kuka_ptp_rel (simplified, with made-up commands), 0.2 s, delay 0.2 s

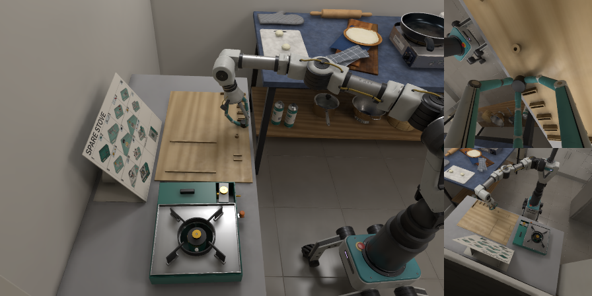R joints 102 41 -102 26 -84 108 -131, 633 -484 30, -36 3 -93, 39 -90 -18, 29, tips 0 -19 199, 20 11 199, -18 11 199. Torso joints 228. Base. Camera 853 485 963, -9 -66 -75, -100 9 4

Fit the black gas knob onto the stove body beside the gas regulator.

PTP_REL {A1 1.10, A2 -0.04, A3 -0.05, A4 0.03, A5 -0.24, A6 1.04, A7 0.00}
GRIP(14.0)
